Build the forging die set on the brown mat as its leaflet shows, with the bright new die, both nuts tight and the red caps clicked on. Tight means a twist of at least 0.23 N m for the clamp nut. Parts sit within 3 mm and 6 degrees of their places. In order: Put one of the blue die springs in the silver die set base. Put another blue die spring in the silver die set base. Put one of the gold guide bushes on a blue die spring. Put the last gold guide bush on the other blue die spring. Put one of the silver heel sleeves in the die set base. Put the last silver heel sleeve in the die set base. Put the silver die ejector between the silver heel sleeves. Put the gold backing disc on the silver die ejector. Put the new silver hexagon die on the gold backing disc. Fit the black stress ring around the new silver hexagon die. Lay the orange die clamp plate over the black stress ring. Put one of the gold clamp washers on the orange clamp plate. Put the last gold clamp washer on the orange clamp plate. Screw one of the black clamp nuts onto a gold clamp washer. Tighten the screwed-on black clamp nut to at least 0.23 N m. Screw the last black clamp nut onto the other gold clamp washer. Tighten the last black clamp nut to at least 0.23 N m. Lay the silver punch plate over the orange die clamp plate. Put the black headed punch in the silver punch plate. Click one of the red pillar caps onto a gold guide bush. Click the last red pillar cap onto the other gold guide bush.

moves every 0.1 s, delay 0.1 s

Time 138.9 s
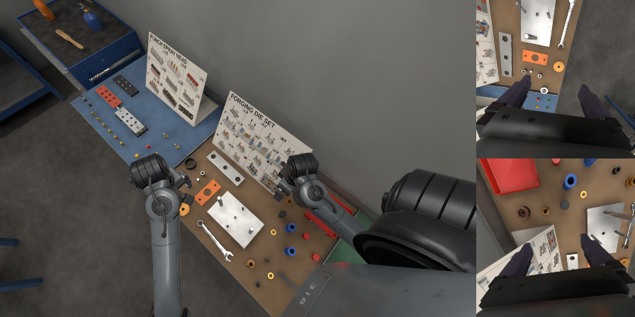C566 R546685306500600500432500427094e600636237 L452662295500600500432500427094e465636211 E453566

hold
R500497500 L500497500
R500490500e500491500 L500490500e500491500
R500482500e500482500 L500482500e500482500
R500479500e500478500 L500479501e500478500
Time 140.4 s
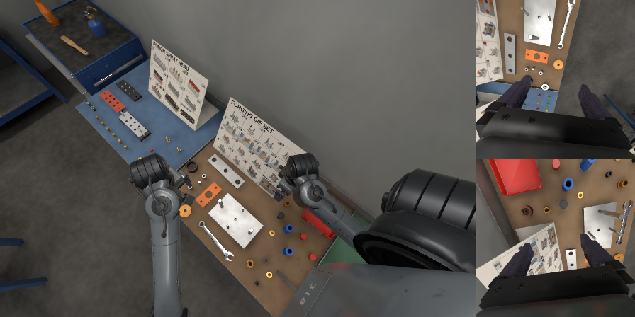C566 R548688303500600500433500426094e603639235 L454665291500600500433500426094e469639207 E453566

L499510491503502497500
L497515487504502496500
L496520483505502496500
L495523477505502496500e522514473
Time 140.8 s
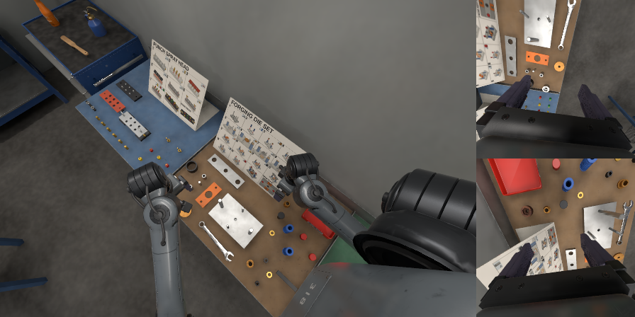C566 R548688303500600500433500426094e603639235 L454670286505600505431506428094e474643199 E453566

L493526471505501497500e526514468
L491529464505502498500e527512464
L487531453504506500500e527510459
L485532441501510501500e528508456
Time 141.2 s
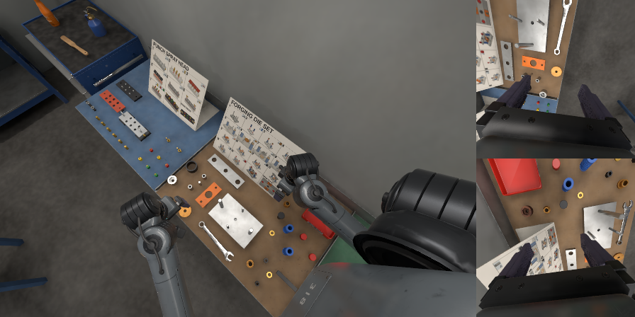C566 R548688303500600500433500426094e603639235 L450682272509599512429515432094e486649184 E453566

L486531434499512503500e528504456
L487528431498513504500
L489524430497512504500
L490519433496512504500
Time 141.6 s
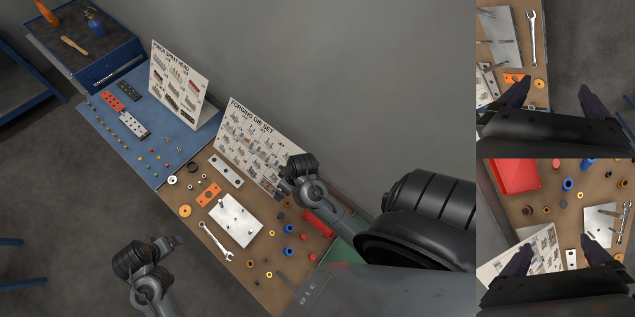C566 R548688303500600500433500426094e603639235 L444695243507599510417511446094e498649165 E453566

L492513439495511505500
L494509447496510504500e518493471
L496506456496509503500e517493479
L499504469497506502500
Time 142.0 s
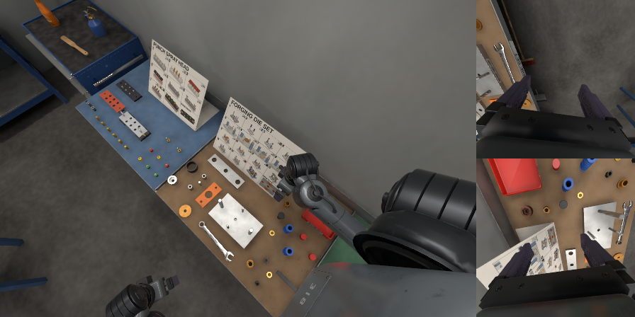C566 R548688303500600500433500426094e603639235 L441701217502600503408503460094e507646153 E453566

L499502481497503502500
L499500492
hold
L500500500
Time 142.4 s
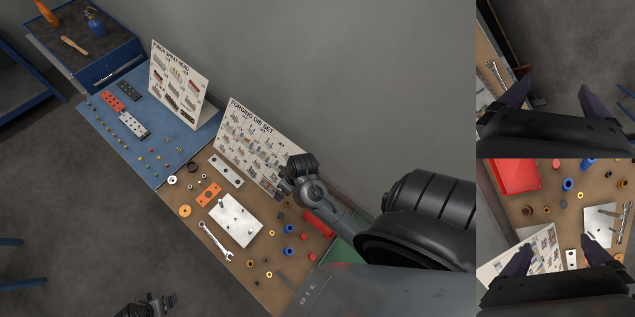C566 R548688303500600500433500426094e603639235 L441701210500600500407500464094e508645149 E453566

hold
hold
R499500500
R497500500
R493500500501501500500
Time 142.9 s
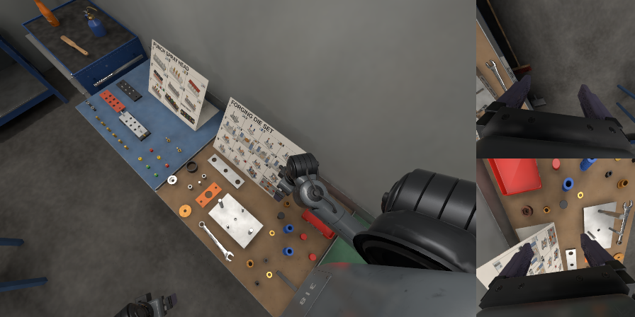C566 R548688303500600500433500426094e603639235 L441701210500600500407500464094e508645149 E453566

R490499499502502500500e504500506
R487500498502503500500e505500508
R483500496503503500500e506500511
R480500495503503500500e507500513
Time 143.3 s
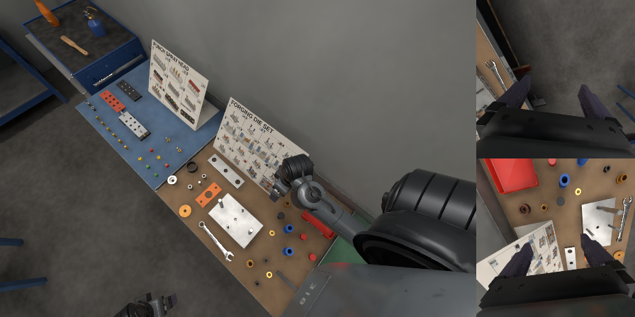C566 R543688303500600503430502429094e606639239 L441701210500600500407500464094e508645149 E453566

R479501492503504501500
R478502489503505502500e508499516
R478503485503505502500e508498516
R478503481503505502500e509497518
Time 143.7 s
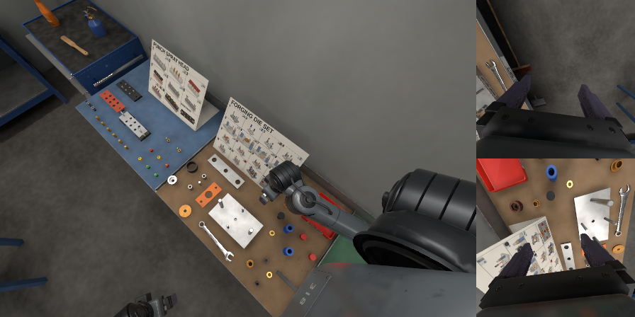C566 R534689298499600508425505433094e610639248 L441701210500600500407500464094e508645149 E453566

R480504477502506503500e510497519
R483506473501506503500e510496519
R487507470500506503500e510495519
R492508467499506503500e510494519
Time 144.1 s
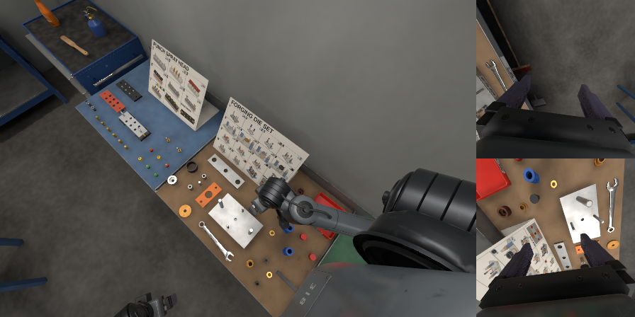C566 R526691288497599511420504440094e615637258 L441701210500600500407500464094e508645149 E453566

R497509464499507503500e510493518
R502510463498507502500e510492518
R507510463497506501500e509491516
R511509463496506501500
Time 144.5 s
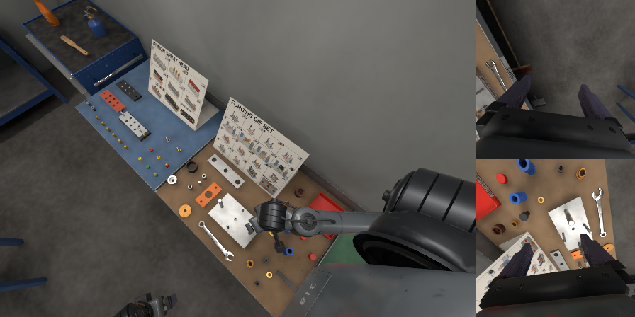C566 R525695272495599510414501449094e619633269 L441701210500600500407500464094e508645149 E453566

R515509465496507500500
R517508468496507499500e507492511
R518507472496506499500e508492505
R519507474496505499500e508493506
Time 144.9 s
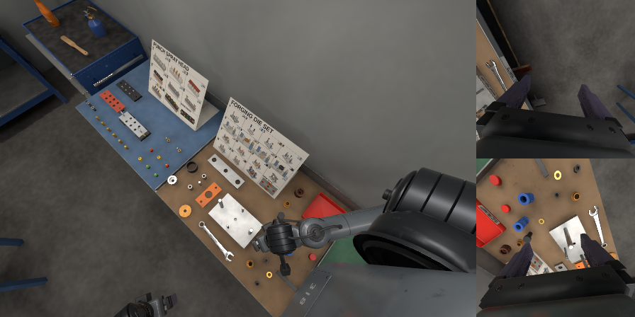C566 R532699258497600505409499458094e621629276 L441701210500600500407500464094e508645149 E453566

R518505479496504498500e506493507
R515503484497504498500e505494504
R513503487498503498500
R508502493
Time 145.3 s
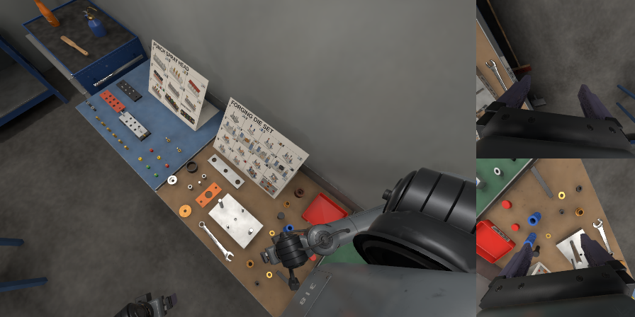C566 R540701249499600501407500464094e623627280 L441702210500600500407500464094e508645149 E453566

R504501496499501500500
hold
hold
hold
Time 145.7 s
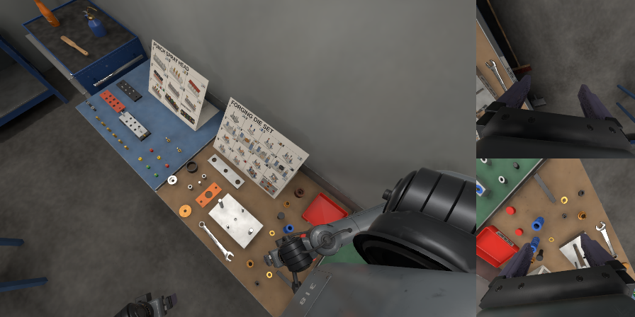C566 R542702248500600500406500465094e624626280 L441702210500600500407500464094e508645149 E453566

hold
B500500498
B502501492
B504503484
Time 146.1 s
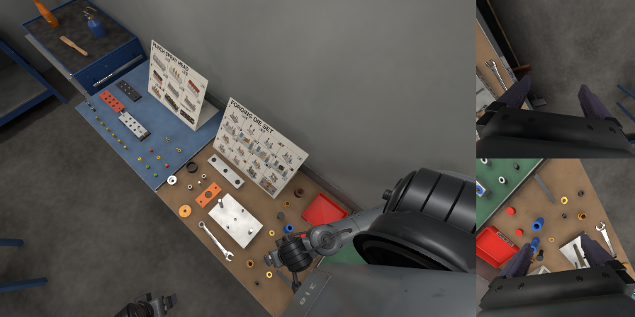C566 R542702248500600500406500466094e624626280 L441702211500600500406500465094e507645149 E453566

B506505475
B507506466
B509508458
B511509451
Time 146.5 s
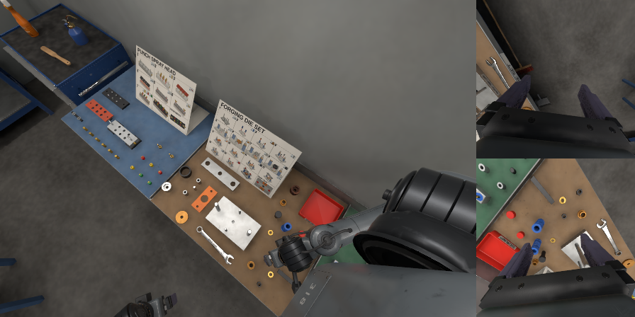C566 R542702248500600500405500468094e625626277 L440702213500600500406500467094e504645150 E453566

B512510444
B514510438
B515511432
B516512428
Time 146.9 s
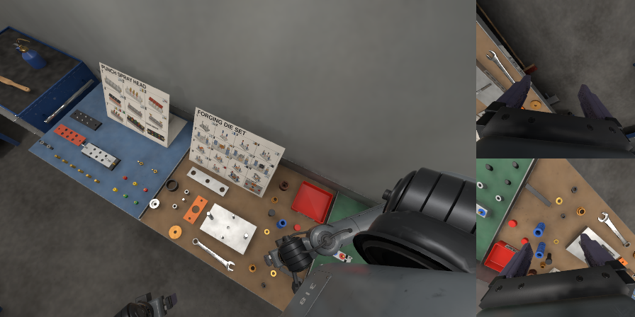C566 R539705248500600500404500471094e624629275 L437705217500600500405500470094e499649152 E453566

B517513425
B518513422
B518514420
B518514419
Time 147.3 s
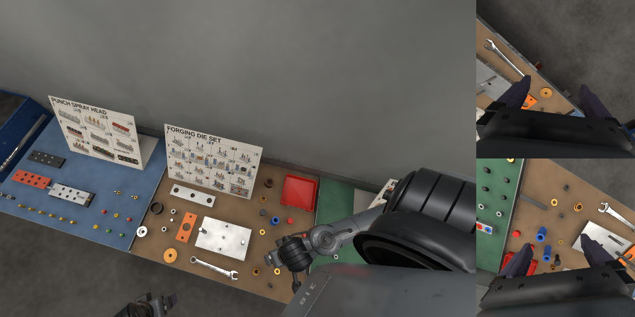C566 R539704248500600500404500472094e624628274 L436704217500600500404500471094e498648151 E453566

B518513419
B518513420
B517513423
B517513426
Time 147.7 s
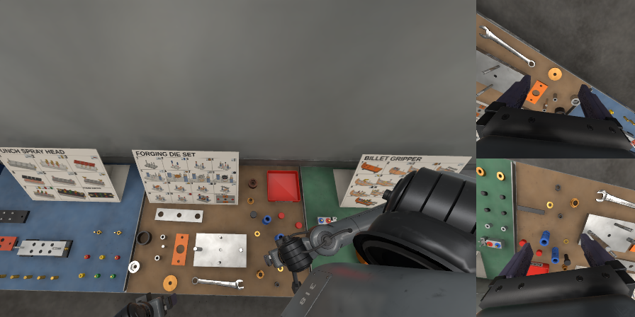C566 R537703248500600500404500471094e621627274 L434703216500600500405500470094e497647151 E453566

B516512429
B515511434
B513510440
B512510446
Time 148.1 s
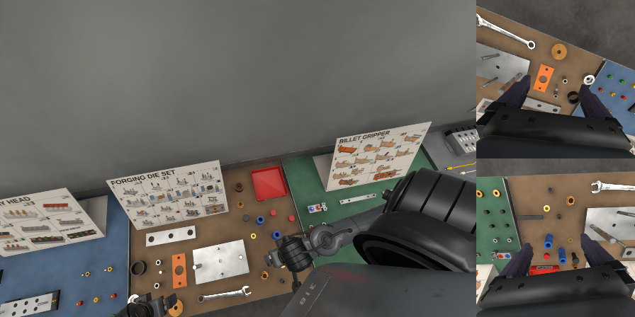C565 R536705253500600500405500469094e620629281 L434705219500600500405500468094e498648155 E453566

B510509452
B509507460
B507505468
B505504476
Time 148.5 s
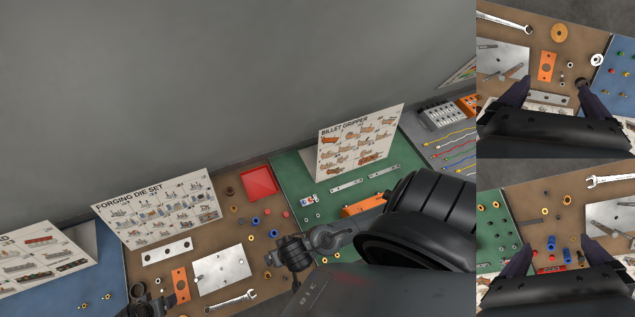C566 R536704251500600500406500467094e619628281 L434704215500600500406500466094e500647152 E453566

B503503485
hold
hold
hold
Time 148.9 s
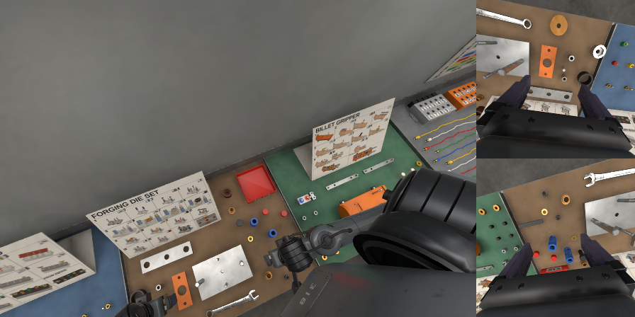C566 R538698249500600500406500465094e620623281 L437698212500600500407500464094e503642150 E453566

hold
hold
E507501
E528505
E554509
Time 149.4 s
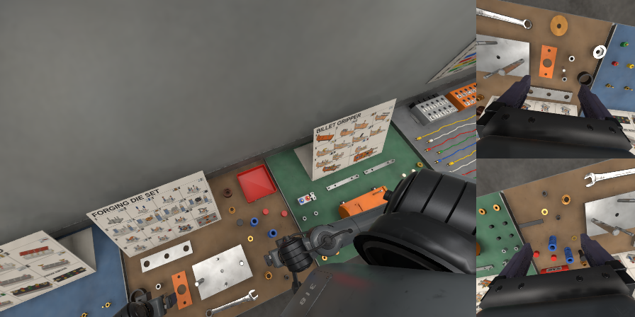C566 R538698249500600500406500466094e620623280 L437698212500600500406500465094e503642150 E455566

E570511
E565510
hold
hold
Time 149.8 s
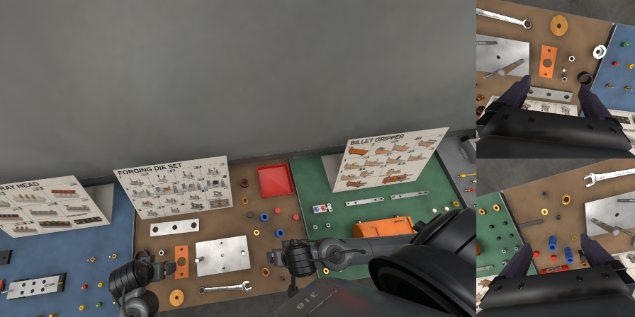C568 R540702240500600500400500491094e628626249 L433702230500600500400500490094e481645153 E470568

hold
hold
hold
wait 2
R502508507500500500460 L486505501
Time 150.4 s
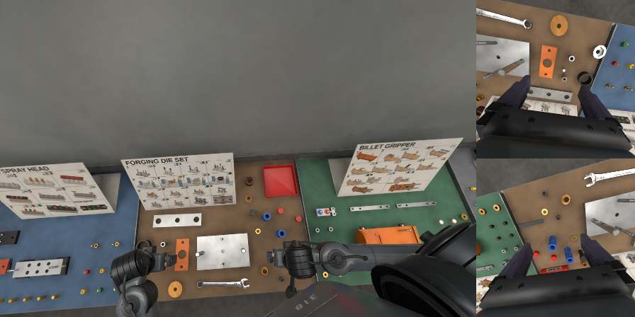C569 R540702237500600500400500498094e629626240 L433702235500600500400500497094e475645155 E471569

R504517515500499500460 L471511503
R506525521500498500460 L461515505
R509529526500498500500 L456516505
R509529527500498500467 L453517505
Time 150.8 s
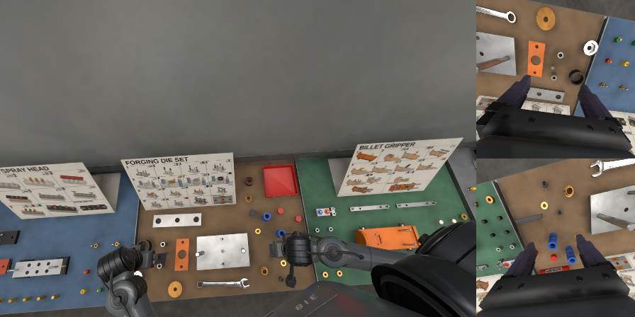C569 R543712246500600500400500496064e626627225 L417708237500600500400500497094e473648166 E471569

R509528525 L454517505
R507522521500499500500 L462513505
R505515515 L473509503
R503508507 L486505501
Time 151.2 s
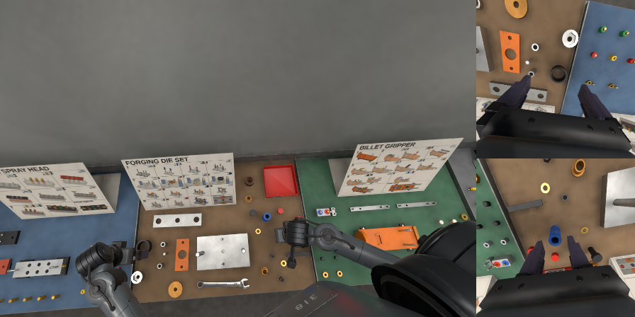C569 R546722255500600499400500494046e620631219 L401714239500600500400500497094e465650176 E471569

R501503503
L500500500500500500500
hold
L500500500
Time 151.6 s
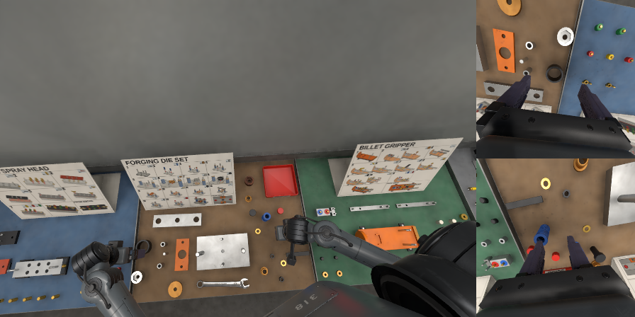C569 R546723256500600499400500494046e620631220 L399714239500600500400500497094e464650177 E471569

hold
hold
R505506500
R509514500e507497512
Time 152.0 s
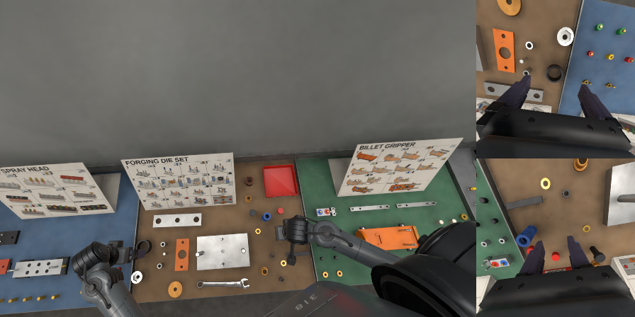C569 R547724256500600500400500494046e620631220 L399714239500600500400500497094e464650177 E471569

R508521499e505500515
R504524501e499504512
R501522499e496505507
R500517500e496504505
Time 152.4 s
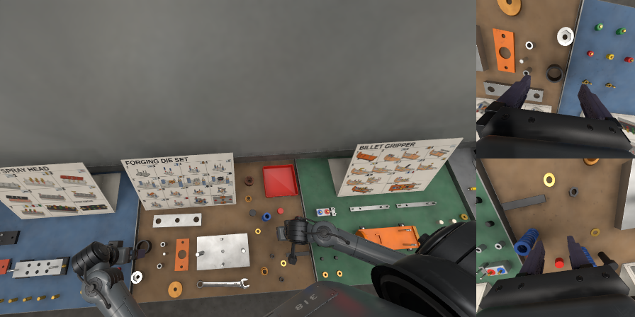C569 R549733256500600499400500494046e620632225 L399714239500600500400500497094e464650177 E471569

R500509500e498502503
Re500501501
hold
hold
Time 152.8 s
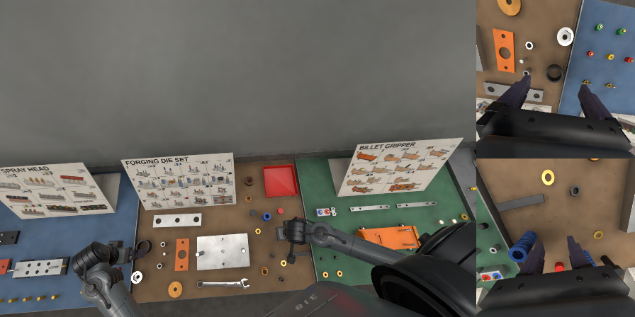C569 R549735256500600500400500494046e620633226 L399714239500600500400500497094e464650177 E471569

R500485500
R503471500
R519471500
R535479499
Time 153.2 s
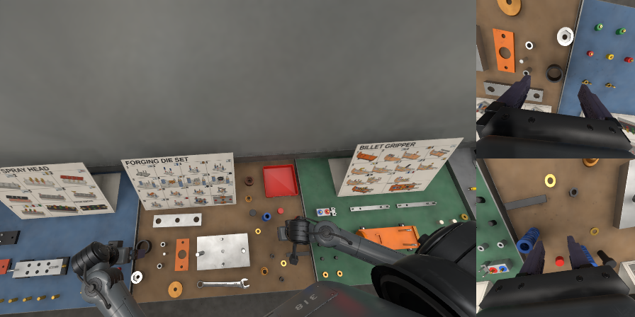C569 R552729257500600500400500494046e623631223 L399717239500600500400500497094e464653177 E471569

R537487499
R529493499
R515498500
hold
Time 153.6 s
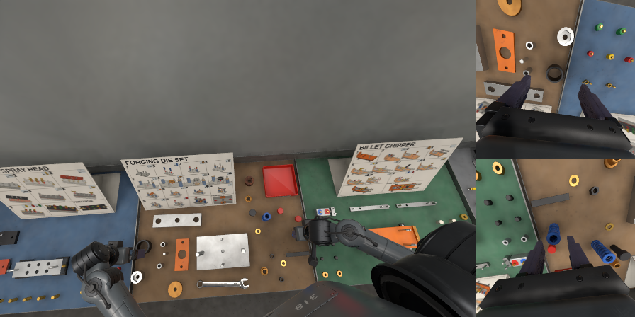C569 R564725256500600500400500494046e631623220 L399717239500600500400500497094e464653177 E471569

hold
hold
R500513499
R499526499
